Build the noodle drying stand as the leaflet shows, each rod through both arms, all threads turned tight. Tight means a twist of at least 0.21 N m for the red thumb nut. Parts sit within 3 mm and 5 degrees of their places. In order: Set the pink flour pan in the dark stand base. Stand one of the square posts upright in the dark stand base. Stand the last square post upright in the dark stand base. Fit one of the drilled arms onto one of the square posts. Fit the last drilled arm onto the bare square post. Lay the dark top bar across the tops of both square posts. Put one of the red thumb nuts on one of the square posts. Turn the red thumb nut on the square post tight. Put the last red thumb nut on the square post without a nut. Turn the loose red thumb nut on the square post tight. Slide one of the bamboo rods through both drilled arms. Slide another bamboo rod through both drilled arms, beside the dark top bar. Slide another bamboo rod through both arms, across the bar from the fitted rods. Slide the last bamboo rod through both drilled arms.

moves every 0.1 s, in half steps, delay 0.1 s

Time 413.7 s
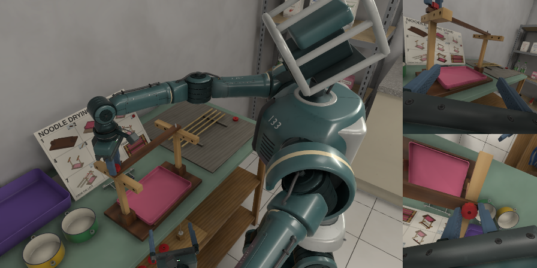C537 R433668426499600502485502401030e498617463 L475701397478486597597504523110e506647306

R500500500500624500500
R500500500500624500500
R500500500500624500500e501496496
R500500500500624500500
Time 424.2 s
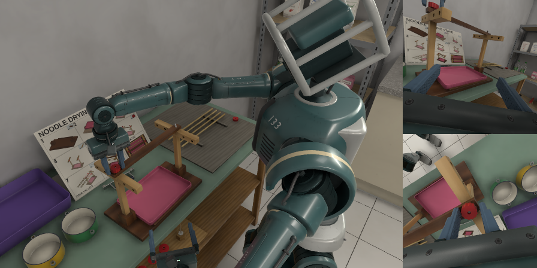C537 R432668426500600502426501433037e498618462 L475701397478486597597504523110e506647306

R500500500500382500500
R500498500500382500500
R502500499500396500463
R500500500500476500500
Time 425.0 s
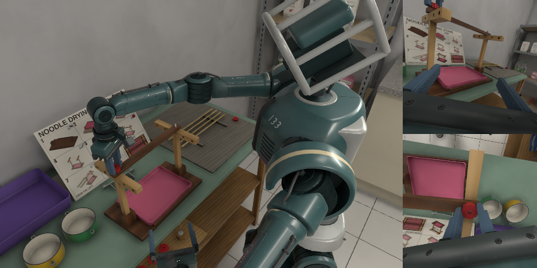C537 R432668426499600502460502409027e498617463 L475701397478486597597504523110e505647306

R500500500500622500500
R498500501498622501500
R500500500498622501500e499494502
R500500500500622500500
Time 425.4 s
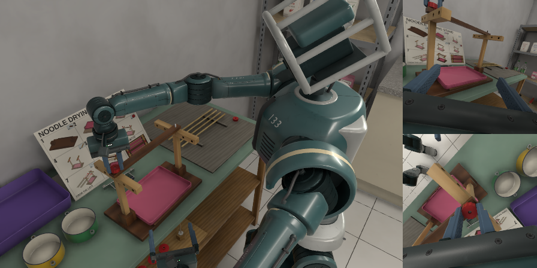C537 R432668426500600502404500473027e498618462 L475701397478486597597504523110e505647306

R498500499500622500500
R498500499500622500500
R500500500501622502500
R500500500499622502500
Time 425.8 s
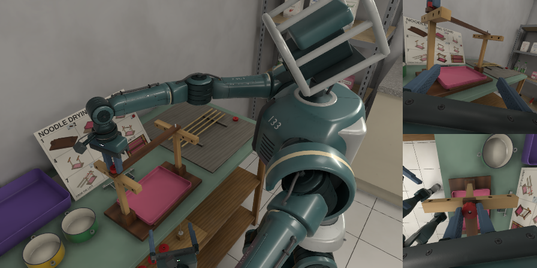C537 R432668426500600502417499556027e498617461 L475701397478486597597504523110e506647306

R500500500498622501500
R498500501498624501500e500496506
R500500500500624500500
R500500500500622500500
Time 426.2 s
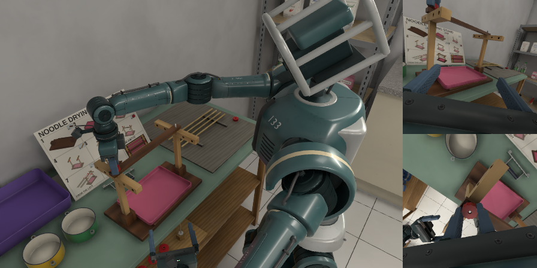C537 R432668427500600501491499600027e498618463 L475701397478486597597504523110e506647306

R500500500500622500500
R500500500500622500500
R500500500501614502500e501498510
R500500500501574502500
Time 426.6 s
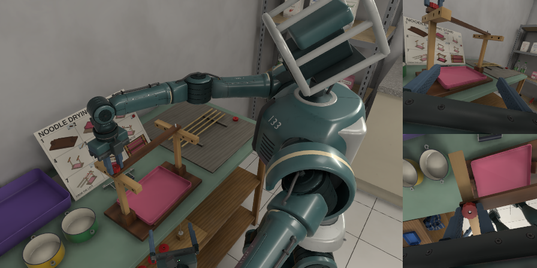C537 R433668427500600501570500571027e498618463 L475701397478486597597504523110e506647306

R500500500500530500500
hold
hold
R500500500500546500500
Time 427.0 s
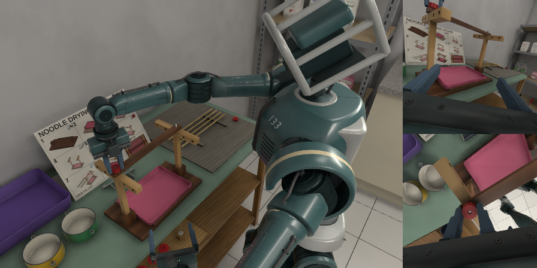C537 R433668426499600501584500554027e498617464 L475701397478486597597504523110e505647306

R498500501501586502500
R500500500501568502500
R500500500500528500500
hold
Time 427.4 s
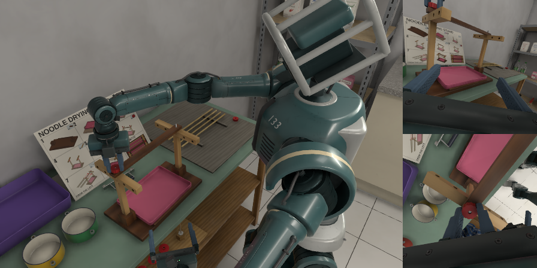C537 R433668426499600502599501516027e498618464 L475701397478486597597504523110e505647306

hold
R500500500500502500513
hold
hold
